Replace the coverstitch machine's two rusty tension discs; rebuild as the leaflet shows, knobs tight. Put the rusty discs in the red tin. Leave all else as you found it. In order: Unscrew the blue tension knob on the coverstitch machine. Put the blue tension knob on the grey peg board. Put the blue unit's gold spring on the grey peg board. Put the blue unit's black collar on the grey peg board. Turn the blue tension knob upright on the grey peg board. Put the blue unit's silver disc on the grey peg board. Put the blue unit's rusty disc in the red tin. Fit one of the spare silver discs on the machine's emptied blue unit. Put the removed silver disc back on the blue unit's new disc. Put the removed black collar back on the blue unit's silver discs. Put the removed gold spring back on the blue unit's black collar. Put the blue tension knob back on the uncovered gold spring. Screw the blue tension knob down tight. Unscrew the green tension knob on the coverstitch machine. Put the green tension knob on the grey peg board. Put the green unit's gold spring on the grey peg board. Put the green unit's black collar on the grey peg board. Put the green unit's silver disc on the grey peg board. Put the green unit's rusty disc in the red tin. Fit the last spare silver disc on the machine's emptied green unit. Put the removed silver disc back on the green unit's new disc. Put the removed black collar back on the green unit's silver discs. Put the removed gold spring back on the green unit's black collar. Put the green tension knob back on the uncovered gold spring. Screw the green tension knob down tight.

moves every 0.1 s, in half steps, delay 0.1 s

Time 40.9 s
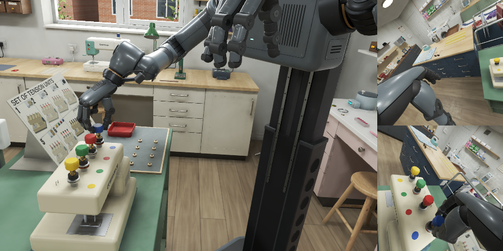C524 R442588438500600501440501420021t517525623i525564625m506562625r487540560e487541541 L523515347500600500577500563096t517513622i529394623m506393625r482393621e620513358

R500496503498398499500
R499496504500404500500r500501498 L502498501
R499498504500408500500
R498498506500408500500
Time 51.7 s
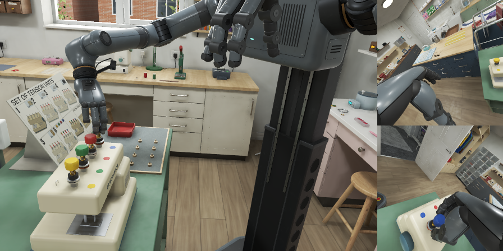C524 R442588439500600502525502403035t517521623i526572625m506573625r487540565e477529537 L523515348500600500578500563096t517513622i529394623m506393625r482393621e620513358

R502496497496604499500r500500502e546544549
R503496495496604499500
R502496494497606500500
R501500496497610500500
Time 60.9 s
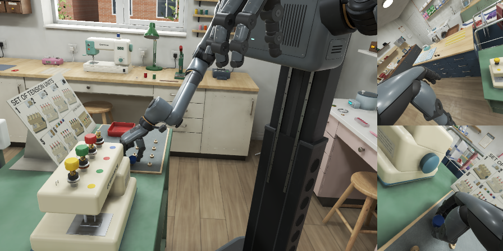C524 R456642486500600500404500471024t516523623i525565625m506562624r486543556e521552561 L523515347500600500577500563096t517513622i529394623m506393625r482393621e620513358

Rt500498500i500502500m500504500
Rt500495500i501507500m500507500r500499502 L502500501
Ri501509500m500510500r500499505
Rt500498500i501507500m500508500r500497507
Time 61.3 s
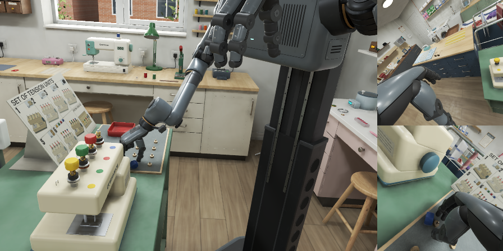C524 R456641486500600500404500471035t516519623i526571625m506569625r487542558e521552561 L523515347500600500577500563096t517513622i529394623m506393625r482393621e620513358

Rt500501500r500498506
Rm500501500r500499505
hold
Rr500500502
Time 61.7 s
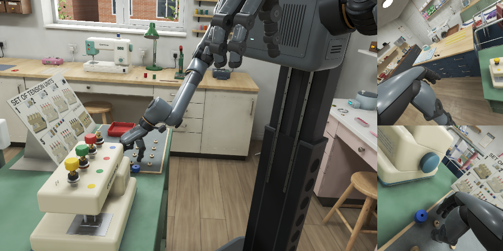C524 R456641486500600500404500471038t516520623i526574625m506574625r487540566e521552561 L523515347500600500577500563096t517513622i529394623m506393625r482393621e620513358

hold
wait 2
R500486500
R500466500e489482516
R499444502e484470526
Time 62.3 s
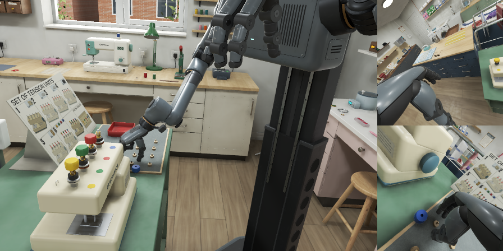C524 R456639486500600500404500471037t516520623i526574625m506574625r487540566e520550563 L523515347500600500577500563096t517513622i529394623m506393625r482393621e620513358

R500426500e484466530
R496410492e481462528
R489400480t500503500i500495499m500497500e472464519
R480402466t500505500i499493499m500495500e462472505
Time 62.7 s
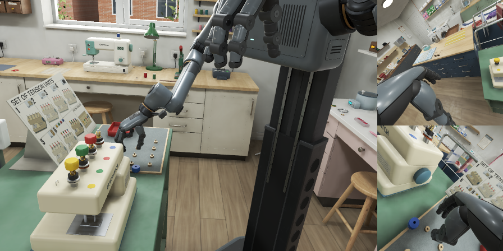C524 R455622485500600500404500471037t516520623i526574625m506574625r487540566e516543568 L523515348500600500577500563096t517513622i529394623m506393625r482393621e620513358

R472404453m500495500e454484490
R469408447t500504500i500496500m500495500e452490478
R468408444t500504500i500497500m500496500e451494473
R469410447500500500500t500504500m500497500e450496467
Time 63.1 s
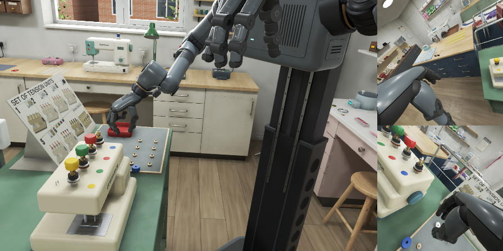C524 R449602475500600500404500471025t517525624i525567624m506567625r487540566e506540565 L523515347500600500577500563096t517513622i529394623m506393625r482393621e620513358

R472410446i500499500m500498499e449496462
R472412439t500501500m500499500
R474422428t500503499i500499500m500498499
R483446413t501508498i500497499m500496499r500501498
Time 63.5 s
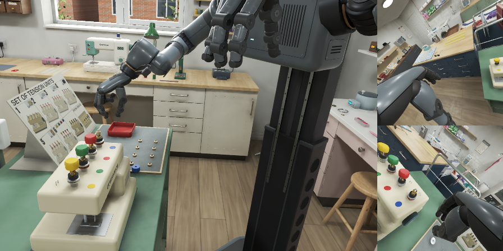C524 R443583462500600500404500470020t517528624i525565624m506565624r487540566e494540554 L523515348500600500577500563096t517513622i529394623m506393625r482393621e620513358

R493472402t500500501i500500501m500500501r500500501
R499496404t500498501i500501501m500502501r500500501
R501516418
R503528451m500501500
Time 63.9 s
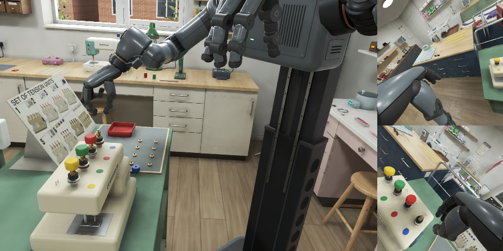C524 R442579443500600501404501470019t517530624i525565625m506565625r487540567e487545535 L523515347500600500577500563096t517513622i529394623m506393625r482393621e620513358

R502530480
R501520498
L499498504
hold
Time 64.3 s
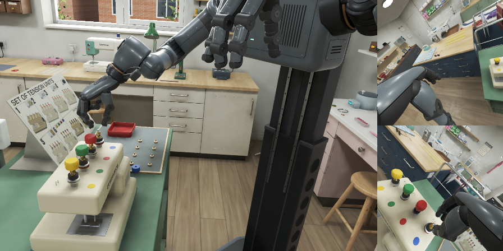C524 R442584438500600500404500470020t517529624i525565625m506565625r487540567e488547533 L523515347500600500577500563096t517513622i529394623m506393625r482393621e620513358

L501500498
hold
hold
hold
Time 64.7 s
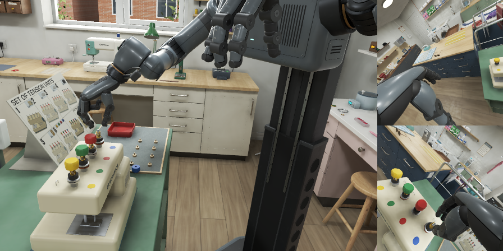C524 R442584438500600500404500470020t517529624i525565625m506565625r487540567e488547533 L523515347500600500578500563096t517513622i529394623m506393625r482393621e620513358

hold
hold
R501510498
R501520498
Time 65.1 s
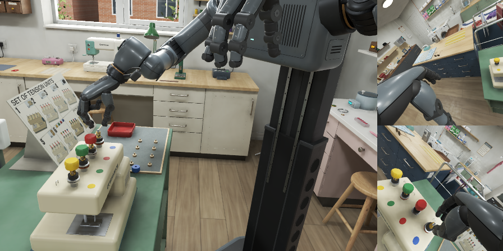C524 R442584438500600500404500470020t517529624i525565625m506565625r487540567e488547533 L523515347500600500577500563096t517513622i529394623m506393625r482393621e620513358

R501528498e503502502
R500532500t500503500i500497500m500497500e503502502
R500528503t500504499i500497499m500498499r500500499
R502522501t501507498i500495499m500497499r500500497
